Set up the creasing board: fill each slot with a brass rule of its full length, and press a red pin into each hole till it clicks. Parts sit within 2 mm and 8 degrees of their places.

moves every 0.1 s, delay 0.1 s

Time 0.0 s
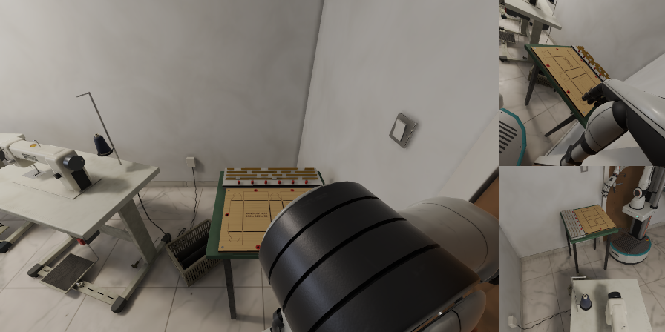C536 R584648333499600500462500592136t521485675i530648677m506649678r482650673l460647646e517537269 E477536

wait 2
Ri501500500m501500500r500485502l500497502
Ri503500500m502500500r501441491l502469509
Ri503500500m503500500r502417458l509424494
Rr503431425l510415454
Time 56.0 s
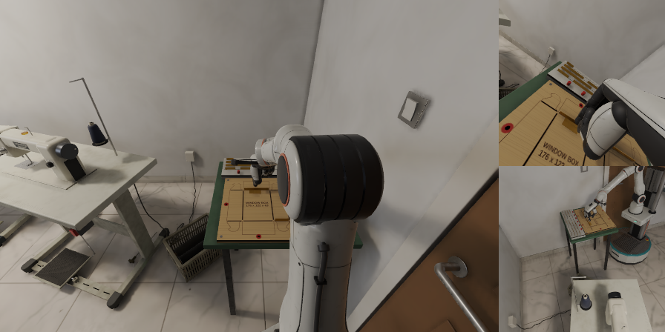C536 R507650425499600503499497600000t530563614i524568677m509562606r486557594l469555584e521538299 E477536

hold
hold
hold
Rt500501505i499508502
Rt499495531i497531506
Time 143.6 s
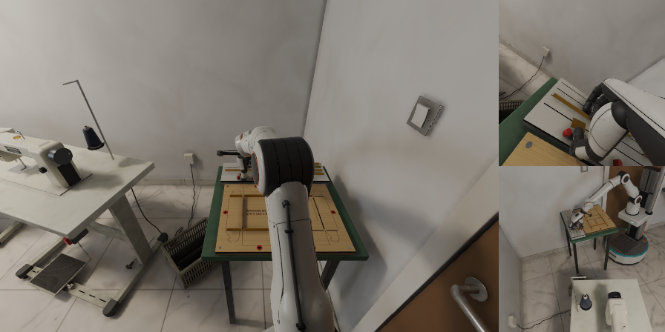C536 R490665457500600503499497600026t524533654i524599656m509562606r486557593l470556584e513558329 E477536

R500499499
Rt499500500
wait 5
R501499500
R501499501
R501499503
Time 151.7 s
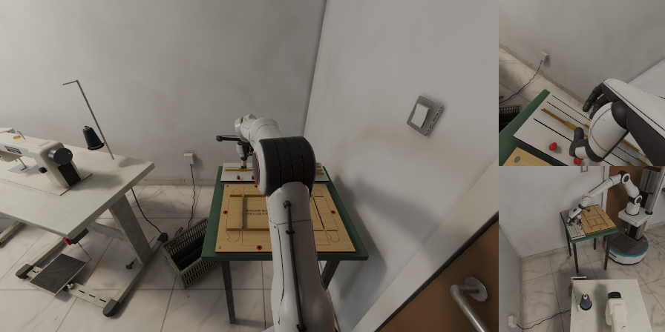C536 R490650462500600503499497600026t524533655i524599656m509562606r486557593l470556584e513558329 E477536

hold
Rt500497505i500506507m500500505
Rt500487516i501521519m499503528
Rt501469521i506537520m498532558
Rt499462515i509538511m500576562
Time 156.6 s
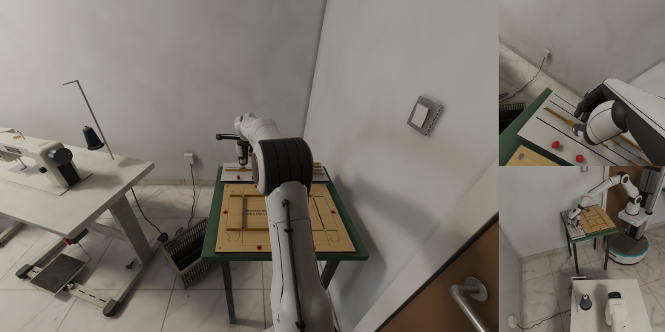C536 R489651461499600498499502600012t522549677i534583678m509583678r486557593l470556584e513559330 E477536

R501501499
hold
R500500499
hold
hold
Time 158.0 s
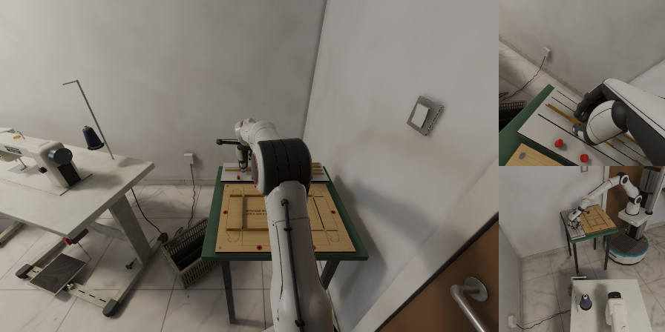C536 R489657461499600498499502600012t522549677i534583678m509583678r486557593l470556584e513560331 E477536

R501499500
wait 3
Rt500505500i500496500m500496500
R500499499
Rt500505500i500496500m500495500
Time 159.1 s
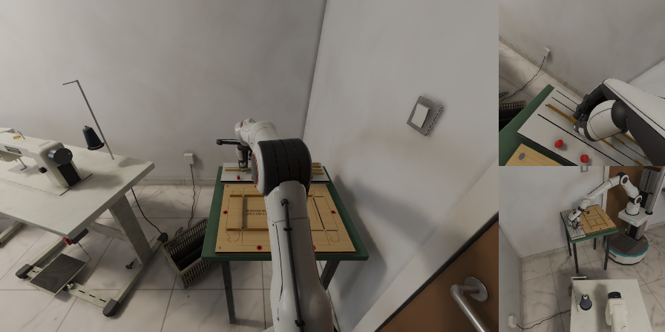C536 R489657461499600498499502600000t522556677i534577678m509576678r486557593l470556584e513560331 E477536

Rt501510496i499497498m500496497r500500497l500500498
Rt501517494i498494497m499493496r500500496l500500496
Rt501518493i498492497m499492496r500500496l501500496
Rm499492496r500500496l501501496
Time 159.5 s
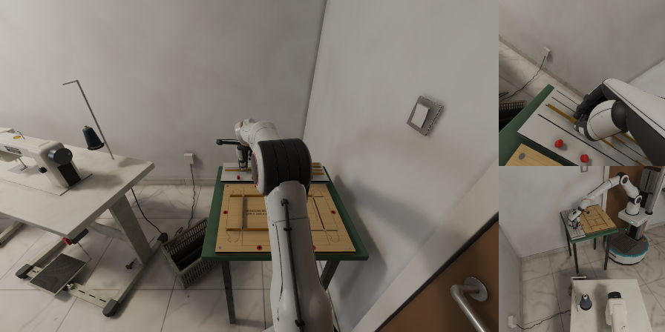C536 R489657461499600498499502600000t522558676i533576677m509576677r486557590l470556581e513560331 E477536

Rr500500496l501501496
Rr499501496
Rr499501496l500501497
hold
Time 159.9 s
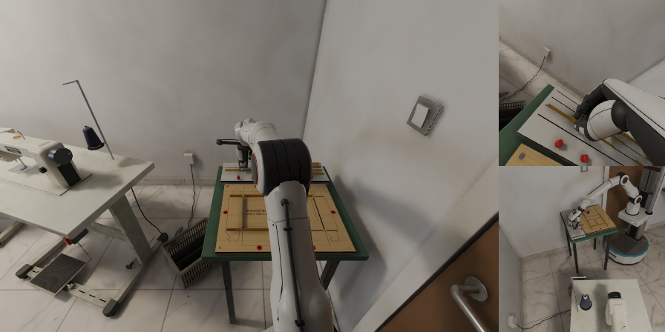C536 R489657461499600498499502600000t521558676i533576677m509576677r486557586l470557577e513560331 E477536

R500497499r500501496l500501497
R500493499
R500488499r500501497l500501498
R500484499
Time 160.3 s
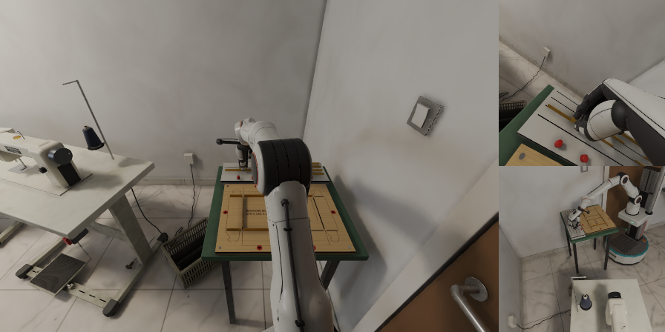C536 R489656461499600498499502600000t521558676i533576678m509576677r486558582l469558574e513560331 E477536

R503484497r499502498l500501499
R508487495
R518492490
R530497485500500499500
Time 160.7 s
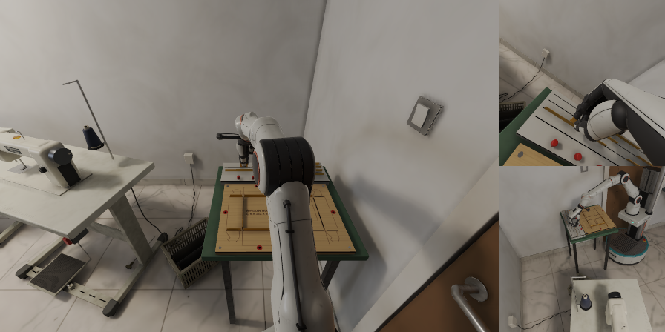C536 R491649460499600498499502600000t521558676i533576678m509576677r485560580l469559572e514558329 E477536

R538499480
R544499477500500499500
R546499476500500498500
R547500476
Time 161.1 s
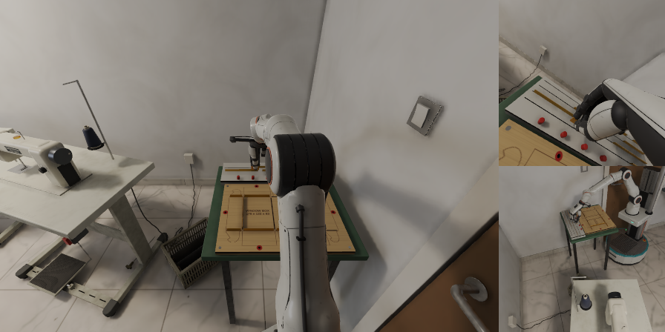C536 R509649451501600499499501600000t521558676i533576678m509576677r485560580l469560572e521550319 E477536

R546500476499500498500
R546499476499500498500
R546499476499500498500
R547499475500500498500
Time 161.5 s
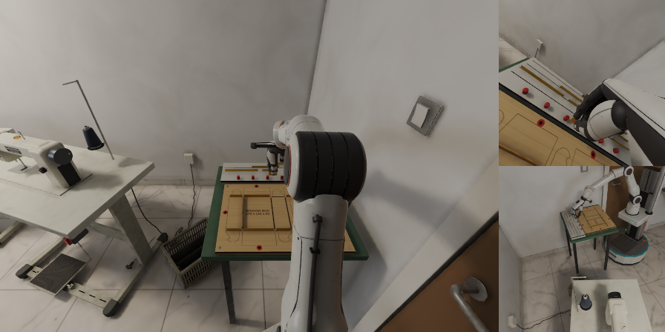C536 R527649443503600499499501600000t521558676i533576678m509576677r485560580l469560572e525547313 E477536

R546500476500500498500
R547500475499500498500
R545499476499500498500
R545499476500500498500
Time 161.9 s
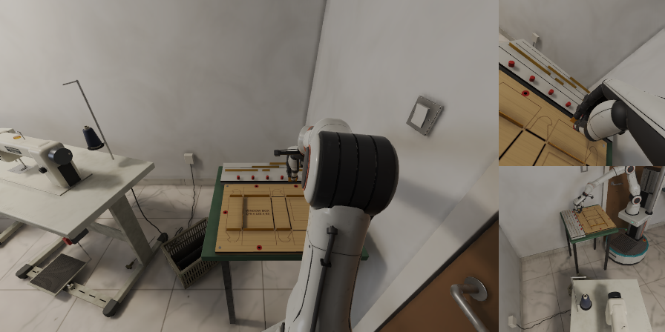C536 R551649431505600500499501600000t521558676i533576678m509576677r485560580l469560572e531543304 E477536

R544501477500500498500
R541504479499500498500
R532508483499500498500
R522512488
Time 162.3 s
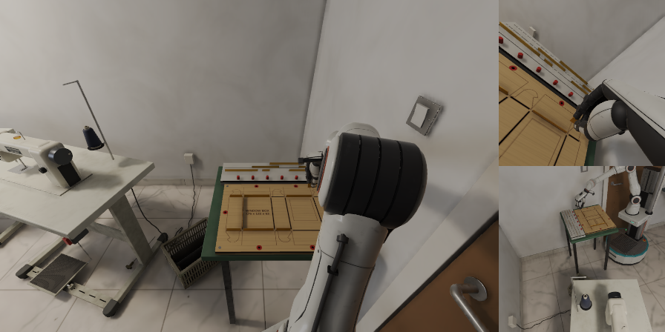C536 R567650423507600500498500600000t521558676i533576678m509576677r485560580l469560572e534543302 E477536

R511512494
R503510498
R500508499
R499506499
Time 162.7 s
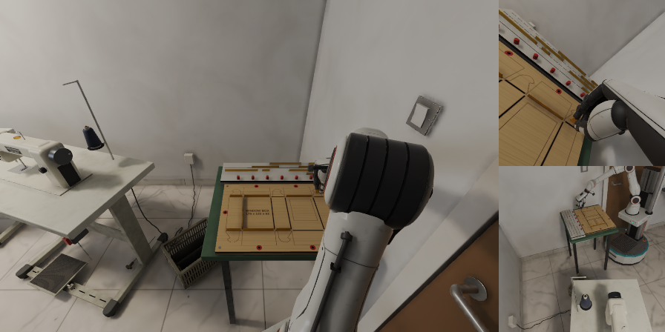C536 R574655420508600500498500600000t521558676i533576678m509576677r485560580l469560572e536543303 E477536

R499503499500500499500
hold
hold
hold
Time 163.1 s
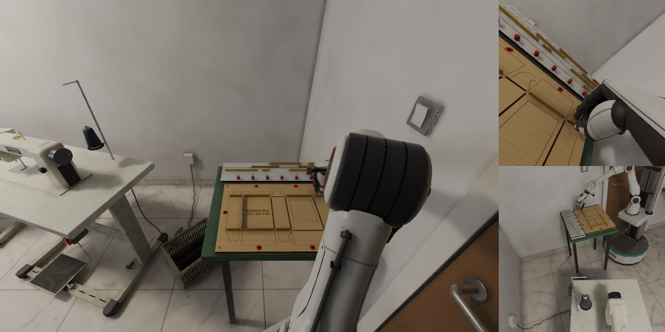C536 R573657420509600499498501600000t521558676i533576678m509576677r485560580l469560572e536544303 E477536

hold
hold
hold
R499499500
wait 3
R500501499t501516494r500501499
R500503499
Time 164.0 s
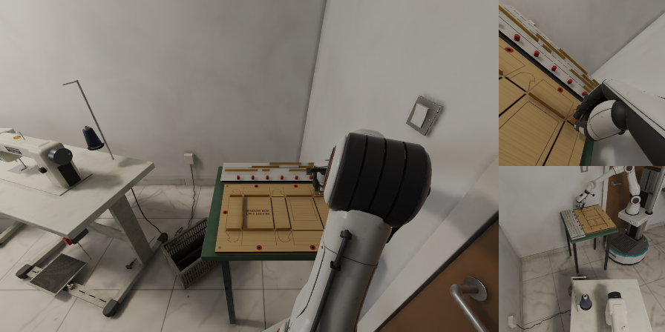C536 R573657420509600499498501600000t521558676i533576678m509576677r485560579l469560572e536544303 E477536

R500504500
R500504500
R500503500
R500502499
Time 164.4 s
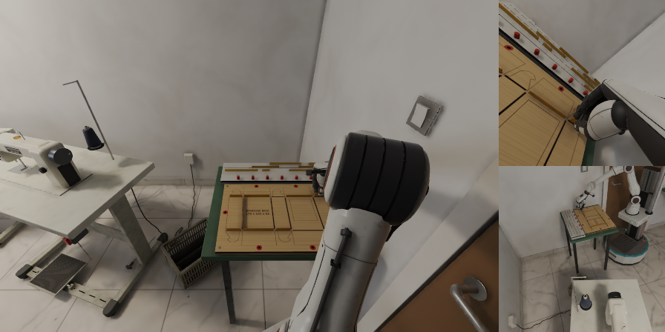C536 R574659420509600499498501600000t521558676i533576678m509576677r486561579l469559572e537544304 E477536

R499500498
R499500498
R499500498
R499500498500500501500
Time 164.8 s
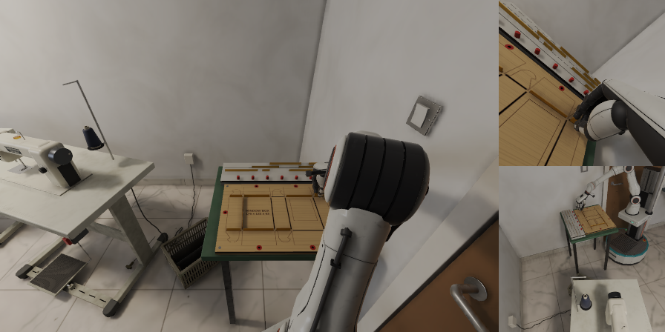C536 R573660420509600499498501600000t521558676i533576678m509576677r486561579l469559572e537544304 E477536

R499500499500500502500
R500501500500500503500
R502503499500500505500
R503504499500500506500
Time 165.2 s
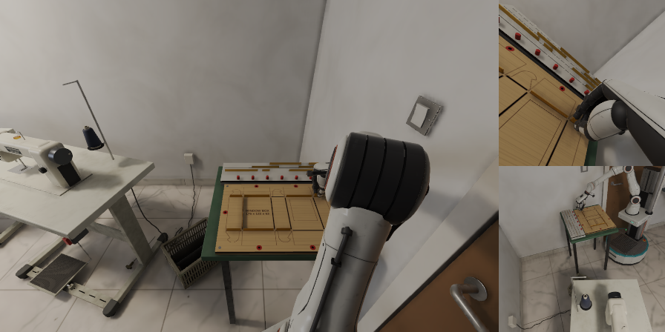C536 R573660420505600499498501600000t521558676i533576678m509576677r486561579l469559572e537544305 E477536

R502505500500500505500
R501505499
hold
R499499499
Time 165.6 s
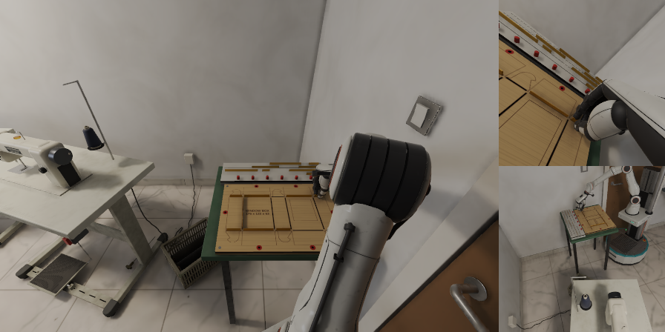C536 R574662420499600499498501600000t521558676i533576677m509576677r486561579l469559572e540546307 E477536

hold
hold
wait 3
Rt501509497i499495498m500495498
Rt500502500i500499500m500499500
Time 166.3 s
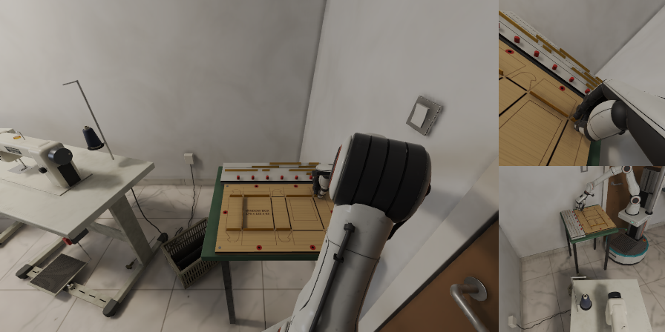C536 R574662420499600499498501600000t521558676i533576677m509576677r486561579l469559572e540546307 E477536

Rt500499500i500501500m500501500
Rt500499500i500502500m500502500
Rt500498499i500502499m500502499
Ri500502500
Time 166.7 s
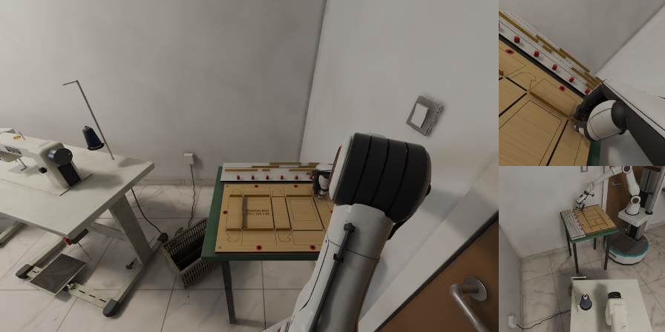C536 R574662420499600499498501600001t521556676i533578678m509578678r486561579l469559572e539546307 E477536

hold
Ri500500501
R500497499m500501500r500499502l500499502
R500493499m500501501
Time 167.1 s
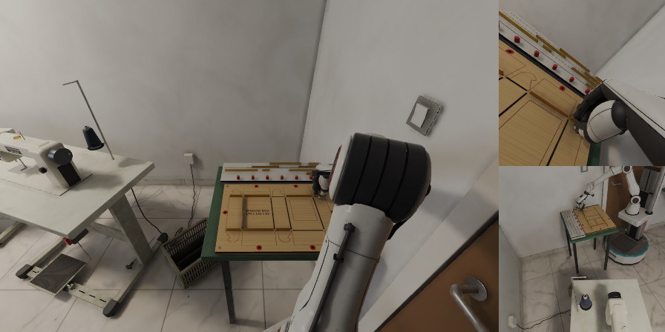C536 R574662420499600499498501600003t521554675i533579678m509579677r486561579l469559572e539546306 E477536

R500487499t500499501i500501500m500501501r500497504l500500504
R499480499t500498501m500501501r500498509l501498507
R499476502m500501500l501498505
R501481507r500499505l500500504
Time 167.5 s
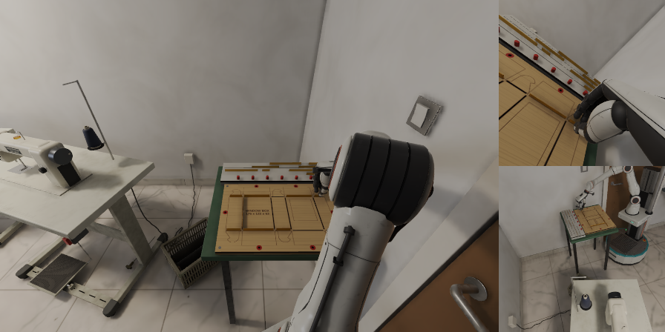C536 R574657420499600499498501600005t521553676i533580678m509580678r486558585l468558577e538545304 E477536

R502488515r500500503l501500502
R504495528r500500503l501500502
R505498540r500500503l501500502
R506499546i500501500r500500503l500499502
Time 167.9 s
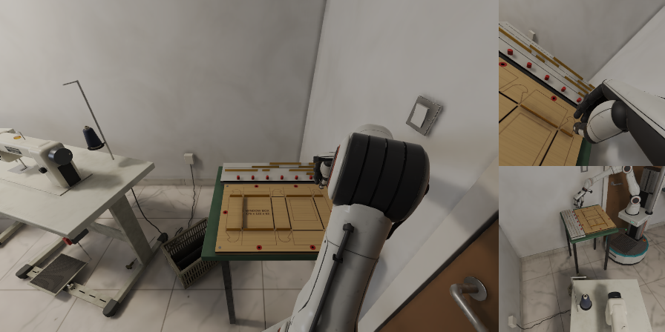C536 R575651430499600499498501600006t521553676i533580678m509581678r486557592l469557582e541548312 E477536

R507499549500500500500
R507499548r500500501
R507498549501501500500l501499501
R506498548
